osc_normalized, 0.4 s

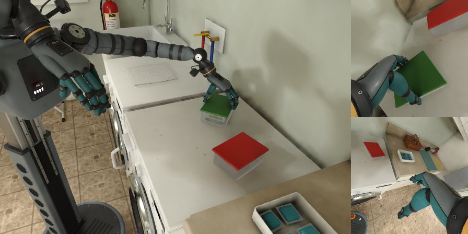R 345 -94 355, 0 0 -100, 100 0 0, 96, tips 15 -12 123, 21 106 124, 4 106 125, -13 107 122, -28 104 102. L 532 459 68, 3 1 -100, -100 4 -3, 96, tips 14 18 120, 21 -112 121, 4 -112 122, -13 -111 120, -28 -103 102. Camera 723 -445 646, -33 74 -58, 91 41 1

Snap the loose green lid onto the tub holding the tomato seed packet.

[-0.002, -0.008, 0.000, 0.000, 0.000, 0.000, -1.00, 0.000, 0.000, 0.000, 0.000, 0.000, 0.000, 0.000, 0.000, 0.000, 0.000, 0.000, 0.000, 0.000, 0.000, 0.000, 0.001, -0.004, -0.022, 0.000, 0.000, 0.000, -1.00, 0.014, -0.019, 0.010, 0.000, -0.022, -0.008, -0.005, 0.028, 0.014, -0.002, -0.014, -0.008, 0.000, 0.000, 0.000]
